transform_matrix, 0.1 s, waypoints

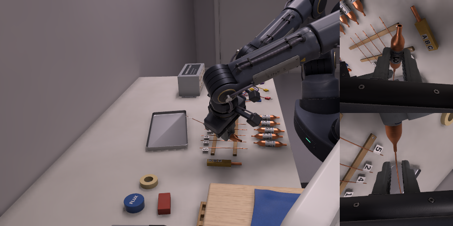R 529 197 101, 56 13 -82, 66 54 53, 16. L 486 267 103, -12 -52 -84, 71 55 -44, 18. Camera 576 1041 517, 8 -91 -40, -99 -5 -9
right matrix: -0.511 0.656 0.556 0.529 0.832 0.540 0.128 0.197 -0.216 0.528 -0.821 0.101; gripper: 0.016
left matrix: -0.691 0.713 -0.119 0.486 0.654 0.546 -0.524 0.267 -0.309 -0.439 -0.844 0.103; gripper: 0.018

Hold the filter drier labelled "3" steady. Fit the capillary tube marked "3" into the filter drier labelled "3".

right matrix: -0.519 0.655 0.550 0.530 0.828 0.545 0.132 0.196 -0.213 0.524 -0.825 0.101; gripper: 0.024
left matrix: -0.691 0.713 -0.118 0.486 0.653 0.546 -0.524 0.268 -0.309 -0.440 -0.843 0.103; gripper: 0.000
